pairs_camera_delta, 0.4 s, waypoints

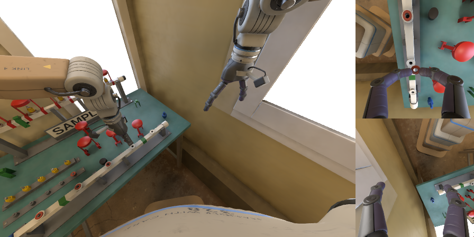R 166 -56 415, 0 66 75, -93 27 -24, 126, tips 0 -74 146, 0 74 147. L -222 95 517, -1 65 76, -72 -53 45, 12, tips 0 16 130, 0 -13 131. Base. Camera 587, 0 -66 -75

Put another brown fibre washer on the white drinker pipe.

R: position x=+0 y=+0 z=+0 index index_x=+0 index_y=+0 index_z=+0 | L: position x=+14 y=+17 z=+11 rotation rx=-0.1 ry=+0.3 rz=-0.2 grip=-12 thumb thumb_x=+0 thumb_y=-6 thumb_z=-3 index index_x=+0 index_y=+9 index_z=-4
